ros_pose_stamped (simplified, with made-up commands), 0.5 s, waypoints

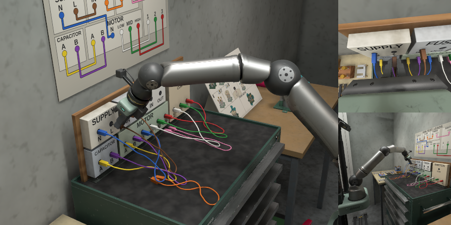R 760 174 1142, 59 0 -81, 0 -100 0, 12. Camera -7 1069 1732, 49 -76 -43, -85 -53 -3
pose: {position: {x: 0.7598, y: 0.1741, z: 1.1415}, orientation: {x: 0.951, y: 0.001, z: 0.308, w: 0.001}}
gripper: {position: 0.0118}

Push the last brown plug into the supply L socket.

pose: {position: {x: 0.7905, y: 0.1743, z: 1.1404}, orientation: {x: 0.949, y: 0.001, z: 0.316, w: 0.000}}
gripper: {position: 0.0000}
